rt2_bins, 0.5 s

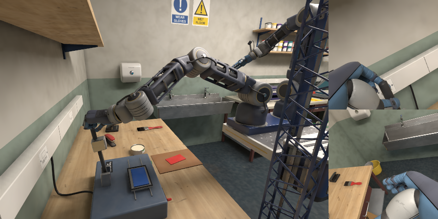R 568 -41 540, -12 87 -47, 89 -12 -44, 81, tips 13 -10 103, 18 89 104, 3 90 105, -11 90 102. L 181 892 329, 50 36 -79, 0 -91 -41, 10, tips 13 -21 104, 13 -49 105, 5 -36 60, -8 -34 53. Camera -428 813 565, 91 -30 -28, -31 -95 1

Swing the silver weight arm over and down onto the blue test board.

0 128 128 128 128 128 128 0 128 128 128 128 128 128 128 128 128 128 128 128 128 60 122 159 128 129 255 128 129 128 128 128 127 128 128 126 128 128 126
